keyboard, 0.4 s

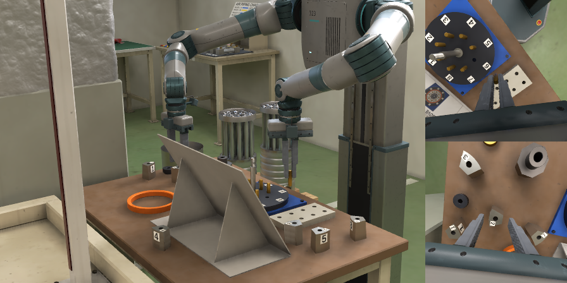R -138 646 2006, 0 100 0, 61 0 -79, 60. L 215 606 1726, 1 100 0, 100 -1 2, 11. Base. Camera 725, -1 28 96, 100 3 0

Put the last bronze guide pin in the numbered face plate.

L> a47 f35 w31 x4
